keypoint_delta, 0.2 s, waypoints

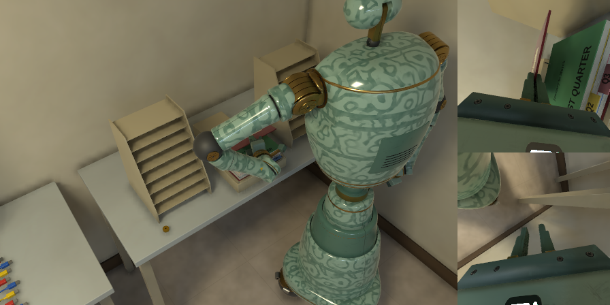R 604 1449 1316, -22 85 47, -36 -52 77, 22. L 24 1081 1211, -23 16 96, 11 98 -14, 3. Base. Camera 2041, -4 69 73, 100 6 0

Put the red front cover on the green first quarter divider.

R500500500 L517510477499486502501495499 B500500500
